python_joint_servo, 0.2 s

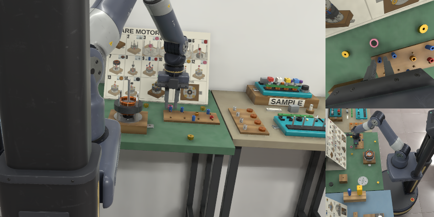R joints 35 52 85 0 43 -33, 449 -275 35, 0 0 -100, -4 -100 0, 23. Torso joints 521. Base. Camera -681 -148 491, 92 -8 -38, -6 -100 7
arm.servo_j([0.617, 0.904, 1.487, 0.002, 0.745, -0.578])
arm.gripper.move(0.023)
torso.move(0.521)
base.move(0.000, 0.000, 0.000)

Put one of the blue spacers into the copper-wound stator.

arm.servo_j([0.617, 0.912, 1.487, 0.003, 0.737, -0.578])
